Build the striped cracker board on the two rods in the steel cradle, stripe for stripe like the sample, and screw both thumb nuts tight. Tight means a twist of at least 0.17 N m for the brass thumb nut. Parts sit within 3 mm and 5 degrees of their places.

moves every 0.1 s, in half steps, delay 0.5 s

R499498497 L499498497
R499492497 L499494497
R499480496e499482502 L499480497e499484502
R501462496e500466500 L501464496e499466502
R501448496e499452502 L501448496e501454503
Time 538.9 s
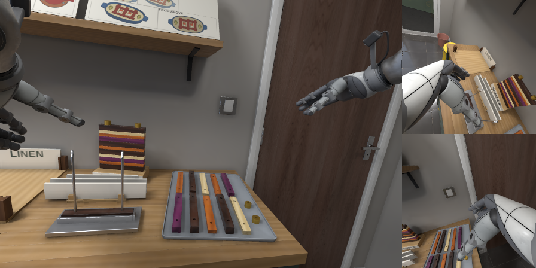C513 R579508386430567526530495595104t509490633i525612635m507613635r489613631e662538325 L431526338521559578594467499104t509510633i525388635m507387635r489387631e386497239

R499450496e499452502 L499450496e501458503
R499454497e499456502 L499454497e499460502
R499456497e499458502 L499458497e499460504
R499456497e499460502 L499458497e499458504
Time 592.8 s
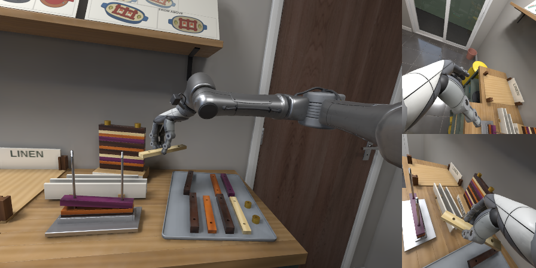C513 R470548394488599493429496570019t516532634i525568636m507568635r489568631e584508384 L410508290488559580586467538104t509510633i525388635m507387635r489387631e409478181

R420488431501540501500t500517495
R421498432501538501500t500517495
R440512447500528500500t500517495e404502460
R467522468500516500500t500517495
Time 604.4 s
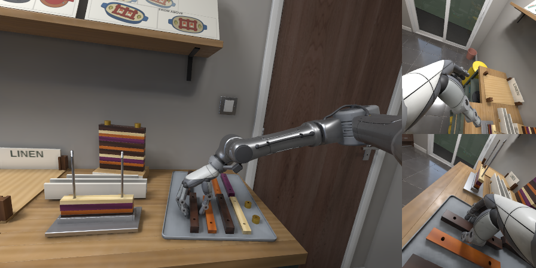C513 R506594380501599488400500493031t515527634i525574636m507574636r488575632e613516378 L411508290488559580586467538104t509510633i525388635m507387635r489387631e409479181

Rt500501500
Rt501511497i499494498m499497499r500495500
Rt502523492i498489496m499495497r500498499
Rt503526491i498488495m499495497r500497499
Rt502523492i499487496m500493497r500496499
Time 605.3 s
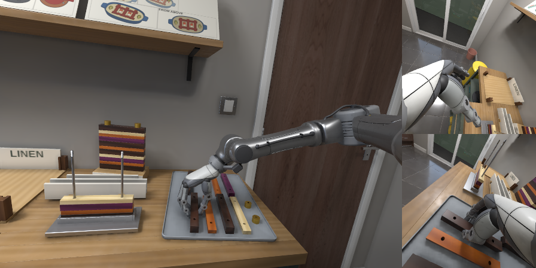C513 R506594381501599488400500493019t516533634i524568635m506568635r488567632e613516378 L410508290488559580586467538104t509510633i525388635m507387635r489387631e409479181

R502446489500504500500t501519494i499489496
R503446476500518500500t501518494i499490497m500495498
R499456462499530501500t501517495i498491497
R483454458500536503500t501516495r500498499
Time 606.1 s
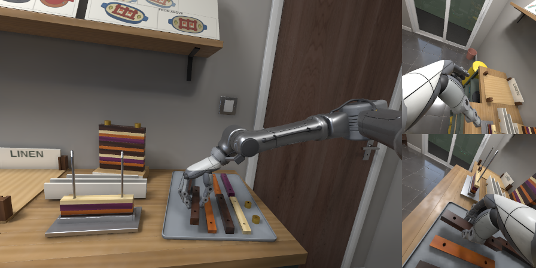C513 R506585377500599488400500501019t516532634i525567635m507568635r488567631e616512377 L410508290488559580586467538104t509510633i525388635m507387635r489387631e409479181

R433420470500534503500t501518494i499490497m500495498
R436422472501536501500t501518494e408496522 Le499502501
R436424472501536501500t501519494
R436424472501538501500t500519494
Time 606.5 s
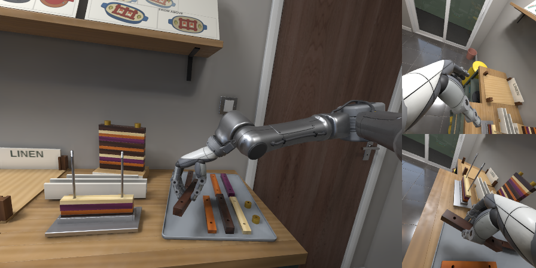C513 R496571369495599488405499530019t516532634i524568635m506568635r488567631e611514379 L410508290488559580586467538104t509510633i525388635m507387635r489387631e409479181

R433424473500538503500t500519494i499489496
R431430478500538503500t500519494
R428440484500538500500t500519494
R424452492500538500500t500519494i499489497
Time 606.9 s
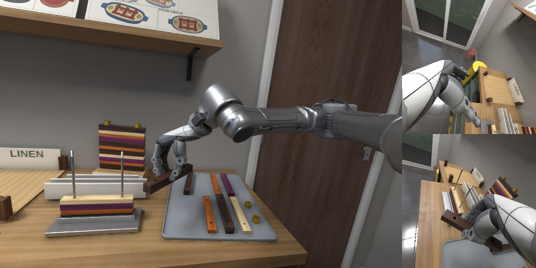C513 R484557364491599490414498551019t516533634i524568635m506568635r488567631e598515382 L410508290488559580586467538104t509510633i525388635m507387635r489387631e409479181

R423462499501538501500t500520494
R421476507501538501500t500520494m500494498
R419488516501538501500t500520493e398488470
R413496522501538501500t500519494e402490466
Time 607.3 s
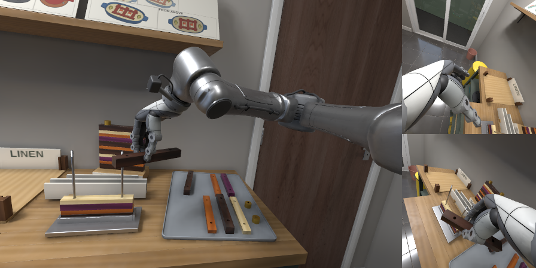C513 R467541360487599493434497575019t516533634i525568635m506568635r488568631e570510384 L410508289488559580586467538104t509510633i525388635m507387635r489387631e409479181

R415502526503536503500t500518494m500495498
R437514519503526503500t500518494
R465522512501516501500t500517495i499490497
R488520508500508503500t499517495
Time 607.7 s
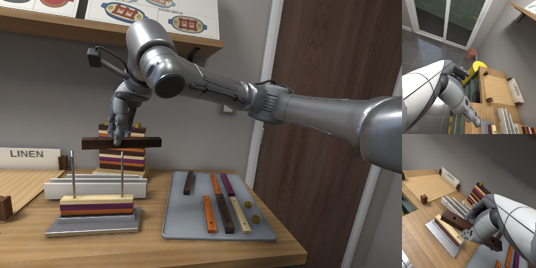C513 R450535361485599497457497590019t516533634i525568636m507568635r488568631e547507379 L410508289488559580586467538104t509510633i525388635m507387635r489387631e409479181

R496512504500504503500t499517495
R500506503t499517495
Rt499517495
R501502501t499517495r501498500
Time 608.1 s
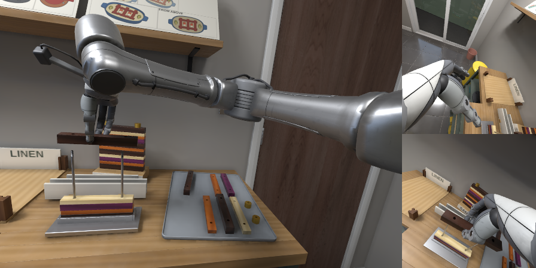C513 R436538365485599500475496597019t516532634i525567636m507568635r488568631e533507373 L410508289488559580586466538104t509510633i525388635m507387635r489387631e409479181

Rt499517495
Rt499517495
Rt499517495r500497499
Rt499517495
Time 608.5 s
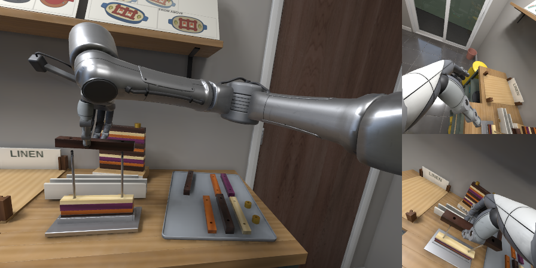C513 R435539366483599501477495597019t516532634i525567636m507568635r488568631e532508373 L410508289488559580586467538104t509510633i525388635m507387635r489387631e409479181

Rt499517495
Rt499517495
Rt499516495
Rt499516495
R506496500t499517495
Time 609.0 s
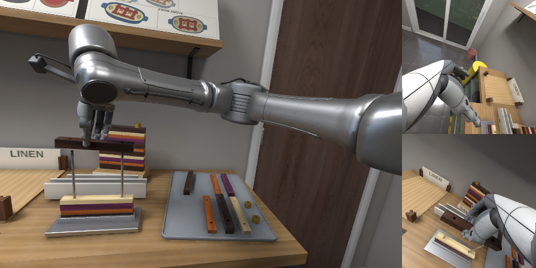C513 R435540366483599501477495597019t516532634i525567636m507568635r489568632e532509373 L410508289488559580586467538104t509510633i525388635m507387635r489387631e409479181

Rt499517495
R504498501t499517495
Rt499517495
Rt499517495
R503500500500502500500t499517495
R503504500500506497500t499517495
R503506500500506497500t499517495m499496499
R503508500t499517495
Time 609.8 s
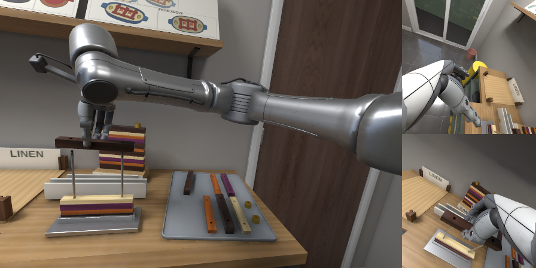C513 R435540366483599501477495597019t516532634i525567635m507568635r489568632e532509373 L410508289488559580586467538104t509510633i525388635m507387635r489387631e409479181

R504510498t499517495
R504510498t499516495
R503508500500502500500t499516495i498491497
R503508500t499516495
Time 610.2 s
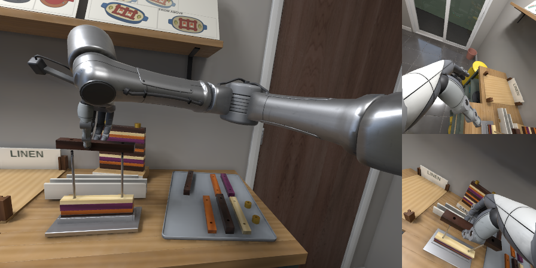C513 R435541367485599501480496598019t516532634i525567635m507568635r489568632e531509372 L410508289488559580586467538104t509510633i525388635m507387635r489387631e409479181

R504508498500502500500t499516495
R504508498t499517495
R503508500t499517495m500495498
R504508501499496501500t499517495
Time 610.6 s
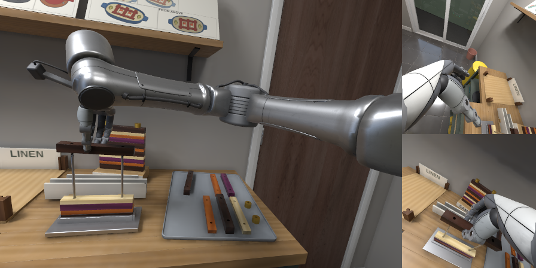C513 R435543366485599501480496598019t516532634i525567635m506568636r489568632e531510372 L410508289488559580586467538104t509510633i525388635m507387635r489387631e409479181

R506508500t499517495
R504508498t499517495i499490497
R504508498t499517495
Rt499517495
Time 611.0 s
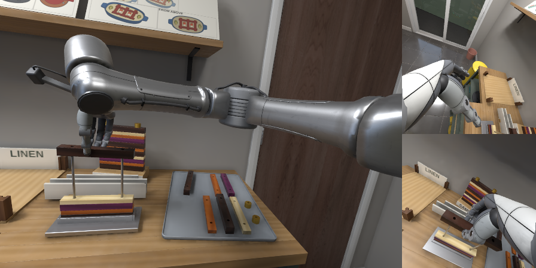C513 R435545366485599501481496598019t516532634i524567635m506568636r489568632e530512372 L410508289488559580586467538104t509510633i525388635m507387635r489387631e409479181

Rt499517495
Rt499517495
Rt499517495
R501506501498500496500t499517495
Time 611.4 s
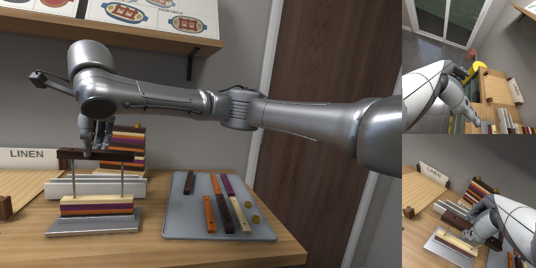C513 R435547366485599500479496598019t516532634i525567635m506568635r489568631e531513373 L410508289488559580586467538104t509510633i525388635m507387635r489387631e409479181

R500522503495500490500t499517495e490500494
R497544503494500492500t499517495
R500560503496500496500t499517495
R504574501t499517495
R504576501t499517495
R504572498t499517495e503538497
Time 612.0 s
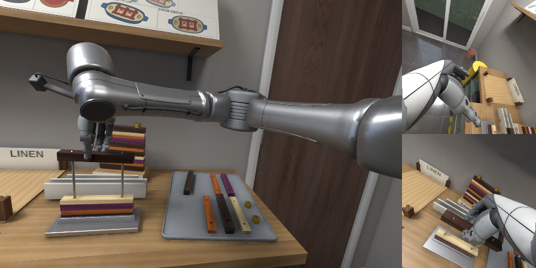C513 R435550366488599499479499598019t516532634i525568635m506568635r489568631e530513372 L410508289488559580586467538104t509510633i525388635m507387635r489387631e409479181

R504562498t499517495
R503546500t499509498i500495499m500498499r500499500
R503528500t500499500i500499500m500499500r500500501
R503514500i500501500m500501500r500501500
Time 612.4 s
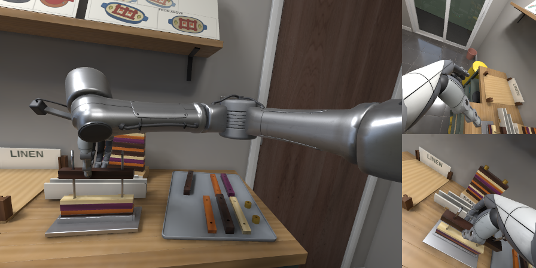C513 R435564367490599497479501598019t516532634i525567635m506568635r489568631e531521372 L410508289488559580586467538104t509510633i525388635m507387635r489387631e409479181

hold
Rt500500499i500502500m500502500r500502499
hold
Rt499496500i500505500m500505500r500505500
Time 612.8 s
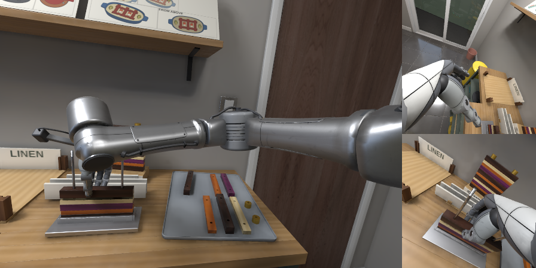C513 R435575367490599497479501598020t515531634i525568636m506568636r489568632e531526371 L410508289488559580586467538104t509510633i525388635m507387635r489387631e409479181

Rr500505500
hold
R503492500t500500501
R503468500t500501500
R503436500
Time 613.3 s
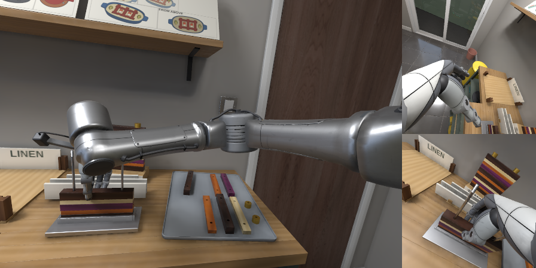C513 R435576367490599497479501598024t515530634i525570636m506570636r489570631e531527371 L410508289488559580586467538104t509510633i525388635m507387635r489387631e409479181

R503406500e495450503
R503388500e493438502
R503380500e490432499
R507386504501498499500t500499500r500501500e496436502
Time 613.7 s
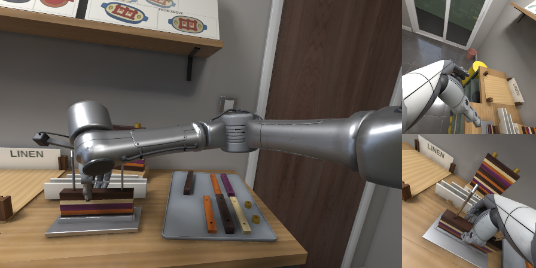C513 R435575367490599497479501598032t515526634i525574636m507574636r489574631e531527371 L410508289488559580586467538104t509510633i525388635m507387635r489387631e409479181

R527410524500488500500e529450515
R550438550500478500500
R571470574500470500500
R580486585499466501500
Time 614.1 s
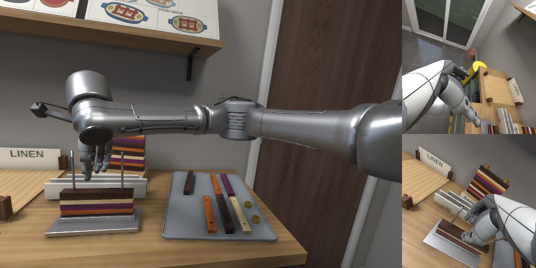C513 R435555367489599497479501598030t515527634i525574636m506574636r489575631e530514372 L410508289488559580586467538104t509510633i525388635m507387635r489387631e409479181

R584502586499464501500
R586504584499464501500e619504529
R587510580500464500500e619502520
R588518576500464500500e615504512
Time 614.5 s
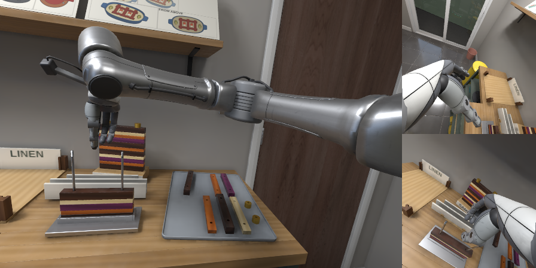C513 R441539373490599497469500595031t515527634i525574636m506574636r489575631e542507378 L410508289488559580586466537104t509510633i525388635m507387635r489387631e409480181

R590532570499464501500e609510504
R590538567499464501500
R588548560499464501500
R587554556499464501500
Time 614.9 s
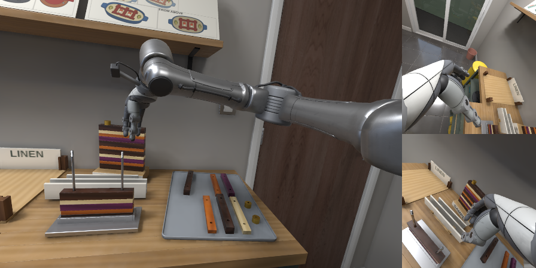C513 R458539391491599494446500584031t515527634i525574636m506574636r489575631e568507384 L410508290488559580586467537104t509510633i525388635m507387635r489387631e409478180

R587558553499464501500
R586558550500464500500
R586560550500464500500
R586558550500464500500
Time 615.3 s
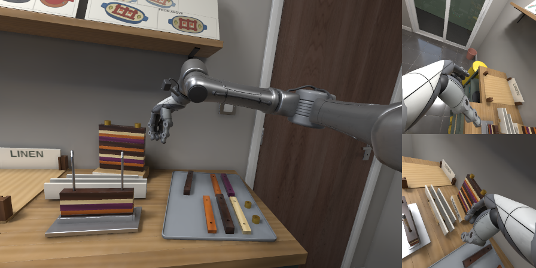C513 R476546405493599492425500567031t515527634i525574636m506574636r489575631e590509384 L410508289488559580586467537104t509510633i525388635m507387635r489387631e409479180

R586558550500466500500
R586558550500470500500
R586560548500470500500
R585560543500470500500
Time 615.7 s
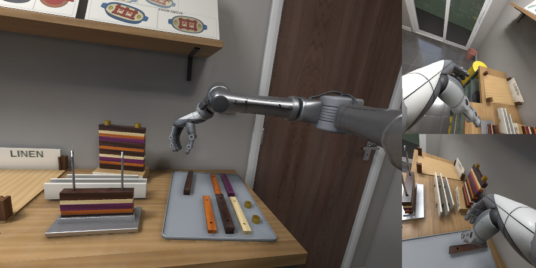C513 R494559416495599489411500545031t515527634i525574636m506574636r489575631e605511381 L411508290488559580587467537104t509510633i525388635m507387635r489387631e409479181

R574556531500466500500e494526500
R559548518500464500500
R536540502501472499500
R516534488501484499500
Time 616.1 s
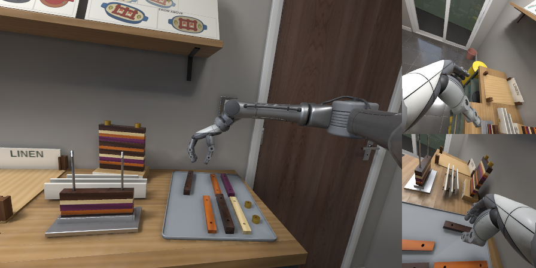C513 R512571427497599488403500523031t515527634i525574636m506574636r489575631e611514379 L411508290488559580587467537104t509510633i525388635m507387635r489387631e409479181

R503522484501492499500
R502510489500496500500
R501504493
R501502496500498500500
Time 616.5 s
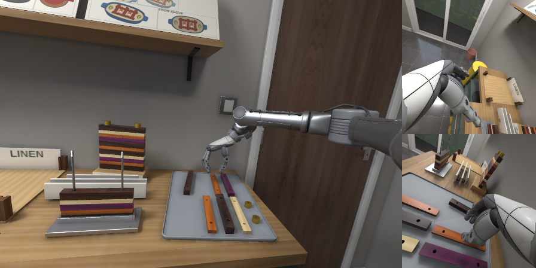C513 R527583434499599488400499499031t515527634i525574636m506574636r489575631e610520379 L411508290488559580587467538104t509510633i525388635m507387635r489387631e409479181

hold
hold
hold
hold
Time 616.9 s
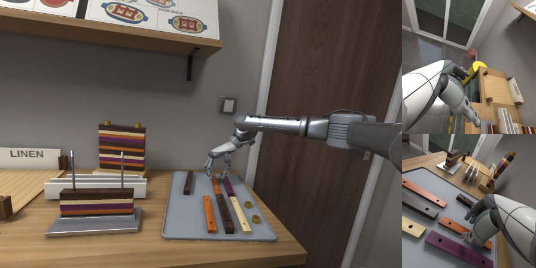C513 R528587432500599488400499494031t515527634i525574636m506574636r489575631e610521379 L411508290488559580586467538104t509510633i525388635m507387635r489387631e409479181

hold
R497496495
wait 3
R501514496 Le497494503
R501530496501500499500
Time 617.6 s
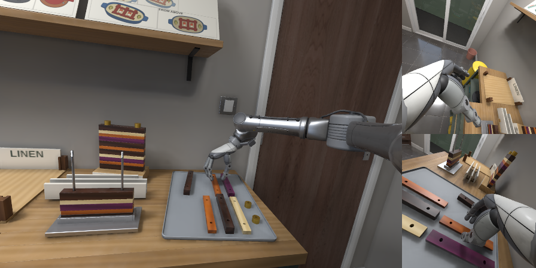C513 R528588431500599488400499493031t515527634i525574636m506574636r489575631e610522379 L411508290488559580586467538104t509510633i525388635m507387635r489387631e409479181

R500538497
R500534497
R500516497
R500504497500500500500
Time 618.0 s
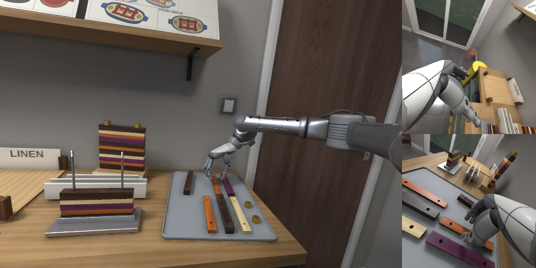C513 R527588431500599488400499493031t515527634i525574636m506574636r489575631e610522379 L411508290488559580586467538104t509510633i525388635m507387635r489387631e409479181

Rm500501500
Rt500502500i500497500m500498500r500498500
Rt501505500i500494500m500495500r500495500
Ri500494500
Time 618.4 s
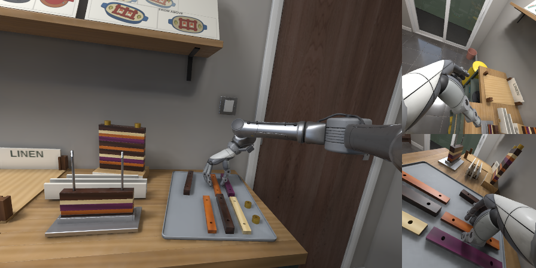C513 R527595431501599488400500493031t515527634i525574636m506574636r489575631e609524379 L411508290488559580586467538104t509510633i525388635m507387635r489387631e409478181

Rt501504500i500494500m500495500r500495500
Rt501504500i500498500m500496500r500495500
Rt501511497i499493498m500498499r500493500
Rt502523492i498487495m500495497
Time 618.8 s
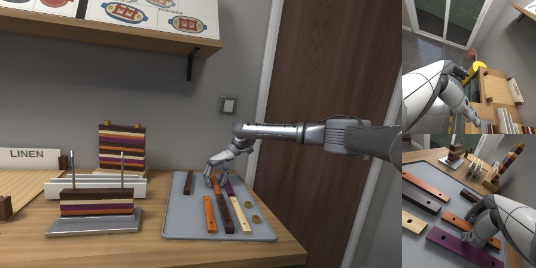C513 R527595431501599488400500493031t515527634i525574636m506574635r489575631e608525379 L411508290488559580586467538104t509510633i525388635m507387635r489387631e409478181

Rt503527490i498485494m500494497r500496499
Rt502524492i499487495m500495498r500495498
Rt502524492i499485495m500494498
Rt502523492
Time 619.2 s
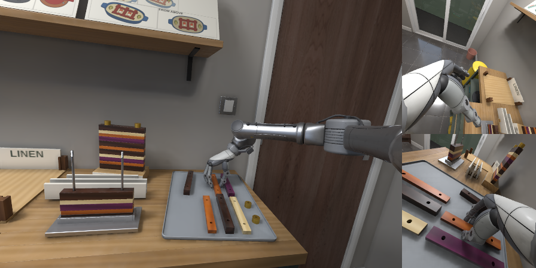C513 R527595431501599488400500493021t515531635i525568636m507568635r489568632e608525379 L411508290488559580586467538104t509510633i525388635m507387635r489387631e409478181

Rt502522493i498486496
Rt502521493i498487496m499495499r500496499
R501492496t502520494i498489496m499496499
R502470491500502500500t501518494
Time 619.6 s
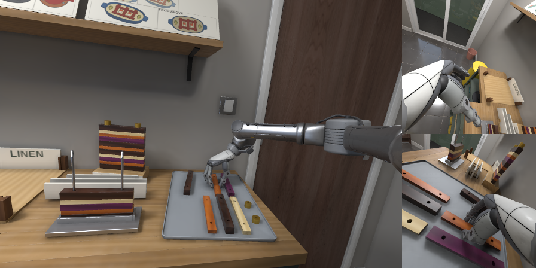C513 R527595431501599488400500493019t516532634i525567635m507568634r489567632e608525379 L411508290488559580586467538104t509510633i525388635m507387635r489387631e409478181

R503446481500506500500t501517495i498490497m500497499
R509448451500518500500t501516495
R511462421500530500500t501517495
R496468411500536503500t501516496
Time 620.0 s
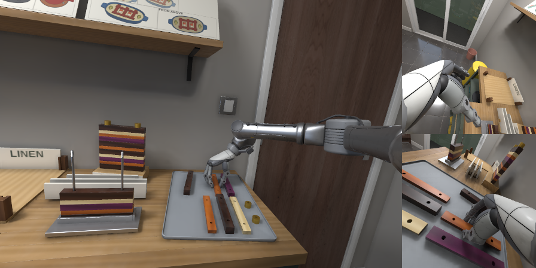C513 R527595431501599488400500493019t516532634i525567636m507567635r489567632e609525379 L411508290488559580586467538104t509510633i525388635m507387635r489387631e409478181

R471460418500538503500t501516496
R444450428499536504500t501516496i499490497
R424442438499532504500t501516495i499491497
R416440444497530503500t501515495
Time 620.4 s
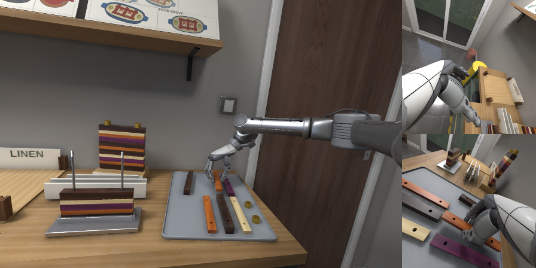C513 R528587424500599488400501502019t516532634i524567636m506567635r489567632e619515375 L410508290488559580587467538104t509510633i525388635m507387635r489387631e409478181

R414438450499530501500t501515496m500498499e460508521
R414436452500532503500t501515496
R412436454500534503500t501517495m500497499
R414438455500534503500t501518495i499490497
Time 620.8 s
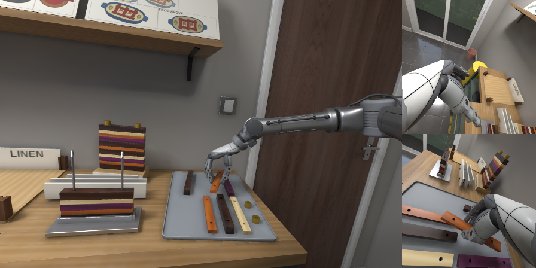C513 R520578409495599489404499527019t515532634i524567636m506567635r489566632e624508373 L411508289488559580586467538104t509510633i525388635m507387635r489387631e409478181

R412438454500534503500t501518495
R412438454500534503500t501518495
R412438454500534503500t501517495
R414438453501534501500t501517495
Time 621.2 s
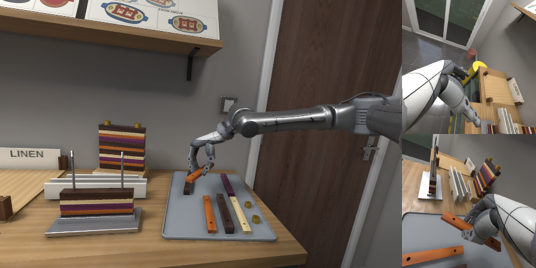C513 R502566399492599490412498548019t515531634i524567636m506567635r489566632e615510377 L411508290488559580586467538104t509510633i525388635m507387635r489387631e409478181

R414438453500532500500t500516495i499491497
R411444453500532500500t500516495
R407450451500532500500t500517495e357486493
R404462449501534501500t500517495e355480483
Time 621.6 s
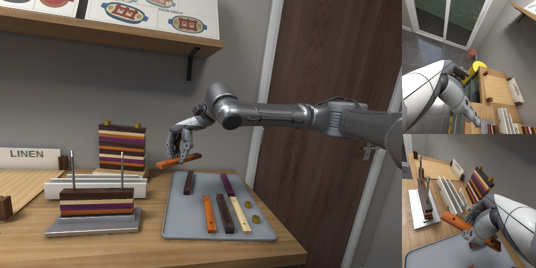C513 R484553390488599492427497568019t515532634i525567636m507567635r489566632e595515383 L410508290488559580586467538104t509510633i525388635m507387635r489387631e409478181

R402472448501536501500t500517495i499490497r500496498
R401488446501536501500t500517495
R404494449501534501500t500517495
R430514462501524501500t500517495r500497499
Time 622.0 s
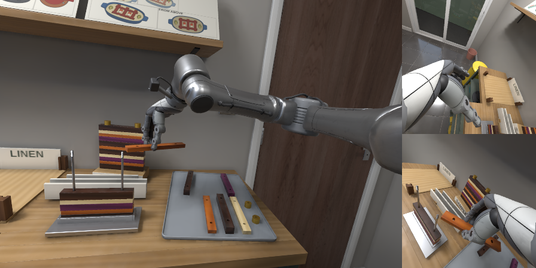C513 R465541381486599495445496584019t515532634i525567636m507567635r489566632e568513384 L410508289488559580586467538104t509510633i525388635m507387635r489387631e409478181

R459522477501514501500t500517495
R484522491499508501500t500517495
R496512499t500517495
R499506499500502500500t500517495
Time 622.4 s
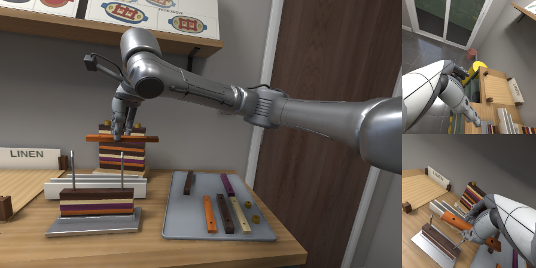C513 R447536372484599498465496594019t515532634i525567636m507567635r489566631e546511379 L410508289488559580586467538104t509510633i525388635m507387635r489387631e409478181

R500502497t500517495i499491497
Rt500517495
R503500500t500517495
Rt500517495
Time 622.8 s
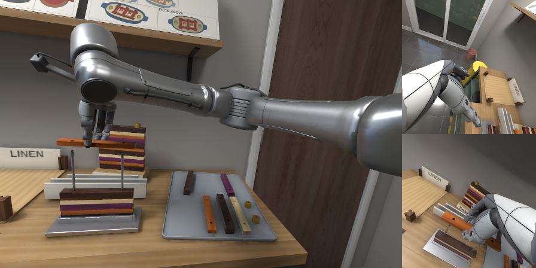C513 R435540366484599501478496597019t515532634i525567636m507567635r489567631e531512373 L410508289488559580586467538104t509510633i525388635m507387635r489387631e409478181

Rt500517495
Rt500517495
Rt500517495
Rt500517495
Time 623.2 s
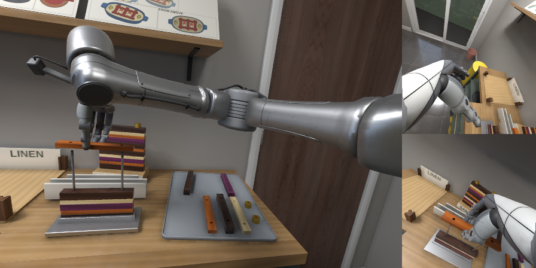C513 R435541366484599501479495598019t515532634i525567636m507567635r489567631e530513372 L410508289488559580586467538104t509510633i525388635m507387635r489387631e409478180

Rt500517495
R504498501t500517495
R506498503t500517495
Rt500517495
Rt500517495
Rt500517495
Rt500517495
R503500500t500517495
